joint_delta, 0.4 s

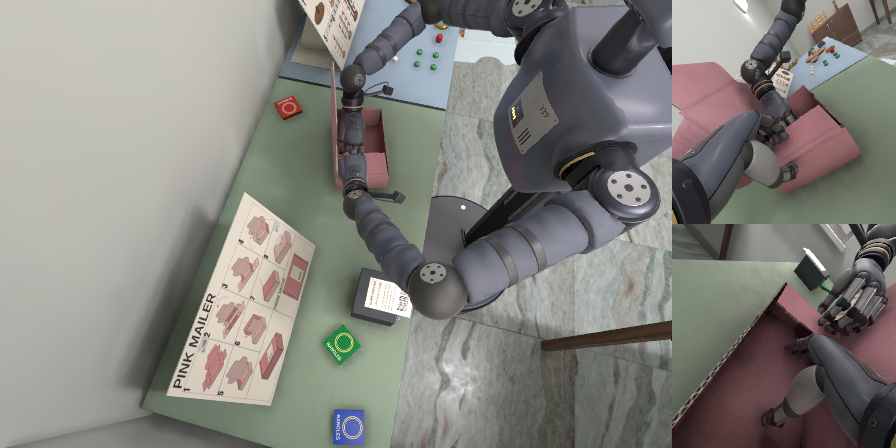R joints 42 53 -66 98 94 -55 -61, 441 -176 15, 2 2 -100, 1 100 2, 96, tips 14 -11 122, 21 106 124, 4 109 125, -13 107 122, -28 104 103. L joints 84 25 -121 93 -4 17 75, 452 -60 81, 0 -39 -92, 2 92 -39, 40, tips 15 -22 124, 21 -76 125, 4 -78 124, -12 -73 122, -28 -75 109. Torso joints 689. Base. Camera 546 470 973, -3 -38 -92, -100 6 1

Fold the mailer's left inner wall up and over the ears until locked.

R498493493479495494493493t502503501i500500500m500472502r500500500l500501499 L593404383489516462585485t500492499i500507500m500504500r500502500l500502500 T498 B500500500
